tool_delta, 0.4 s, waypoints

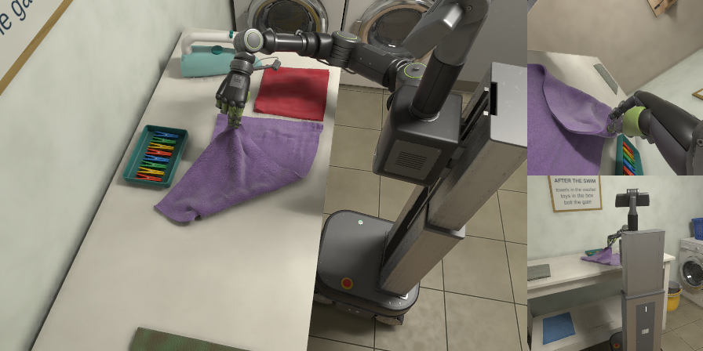R -104 811 707, -22 93 -30, -17 -34 -93, 1, tips 17 45 113, 25 67 113, 7 57 117, -12 48 55, -26 45 51. Camera 1560, -3 84 54, 100 3 0

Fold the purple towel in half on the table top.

R562421485491511501499t504529485i500497499m497479489r500499500l500500500
